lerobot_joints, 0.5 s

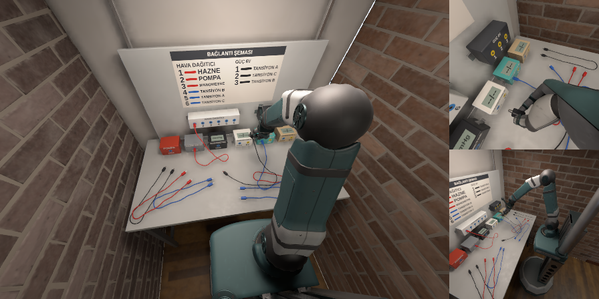R joints 10 15 120 20 95, 576 -55 234, 48 53 -70, 5 -82 -58, 1, tips 16 36 125, 16 58 126, 7 45 63. Torso joints 724. Base. Head -7 50. Camera 17 164 811, 64 -8 -77, -12 -99 0
{"j1.pos": 9.7, "j2.pos": 15.4, "j3.pos": 119.7, "j4.pos": 19.9, "j5.pos": 95.3, "grip.pos": 1, "thumb_x.pos": 15.5, "thumb_y.pos": 35.5, "thumb_z.pos": 124.7, "index_x.pos": 15.7, "index_y.pos": 58.0, "index_z.pos": 125.9, "middle_x.pos": 6.5, "middle_y.pos": 44.6, "middle_z.pos": 62.9, "t1.pos": 723.9, "forward.pos": 0.0, "left.pos": 0.0, "turn_left.pos": 0.0, "pan.pos": -6.8, "tilt.pos": 50.1}

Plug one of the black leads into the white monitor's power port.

{"j1.pos": 12.0, "j2.pos": 35.9, "j3.pos": 113.4, "j4.pos": 5.6, "j5.pos": 102.1, "grip.pos": 0, "thumb_x.pos": 19.5, "thumb_y.pos": 61.2, "thumb_z.pos": 114.2, "index_x.pos": 20.9, "index_y.pos": 31.7, "index_z.pos": 113.8, "middle_x.pos": 6.5, "middle_y.pos": 44.7, "middle_z.pos": 62.9, "t1.pos": 723.9, "forward.pos": 0.0, "left.pos": 0.0, "turn_left.pos": 0.0, "pan.pos": -6.8, "tilt.pos": 50.1}
